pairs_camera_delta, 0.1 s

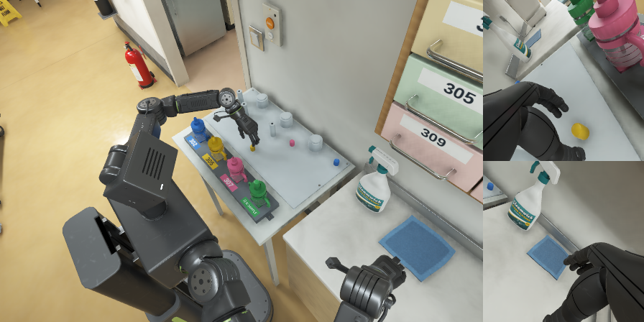R 315 272 703, 14 58 80, 79 -56 26, 81, tips 13 -10 103, 18 89 104, 3 90 105, -11 90 102, -24 88 86. L 30 -87 1236, 14 58 80, -72 -49 48, 50, tips 13 -8 104, 20 -71 105, 5 -71 105, -8 -34 56, -18 -33 50. Base. Camera 1009, -15 -58 -80

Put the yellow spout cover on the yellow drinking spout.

R: position x=+0 y=+0 z=+0 rotation rx=+0.0 ry=+0.0 rz=+0.0 | L: position x=+13 y=+13 z=+10 rotation rx=+0.3 ry=+0.4 rz=-0.1 grip=-1 thumb thumb_x=+0 thumb_y=+0 thumb_z=+0 index index_x=+0 index_y=+0 index_z=+0 middle middle_x=+0 middle_y=+1 middle_z=+0 ring ring_x=+0 ring_y=+0 ring_z=+0 little little_x=+0 little_y=+0 little_z=+0 | base forward=+0 left=+0 turn_left=+0.0
